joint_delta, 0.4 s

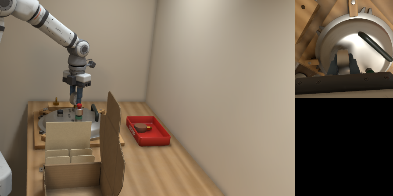R joints -14 9 115 0 56 167, 476 100 108, 0 0 -100, 45 -89 0, 21. Torso joints 345. Camera -118 -1182 615, 57 76 -31, 82 -57 11

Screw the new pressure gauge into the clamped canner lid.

R498503496495507505538
